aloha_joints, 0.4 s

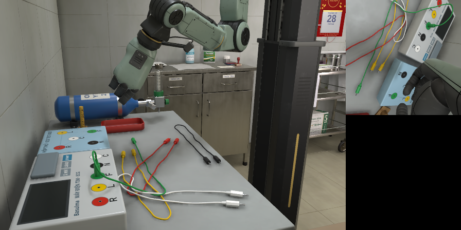R joints -43 -5 113 -32 -94 -43, 434 130 202, 27 -78 -57, 48 62 -62, 9, tips 22 36 129, 23 76 131, 8 53 90, -14 48 80. Torso joints 841. Base. Camera 435 1000 385, -15 -95 -29, -99 15 0
[-0.745, -0.081, 1.977, -0.552, -1.643, -0.754, 0.08, 0.022, 0.036, 0.129, 0.023, 0.076, 0.131, 0.008, 0.053, 0.090, -0.014, 0.048, 0.080, 0.841, 0.000, 0.000, 0.000]

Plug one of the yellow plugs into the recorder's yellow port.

[-0.744, -0.081, 1.977, -0.552, -1.642, -0.753, 0.08, 0.022, 0.036, 0.129, 0.023, 0.076, 0.131, 0.008, 0.053, 0.090, -0.014, 0.048, 0.079, 0.841, -0.031, 0.000, 0.000]
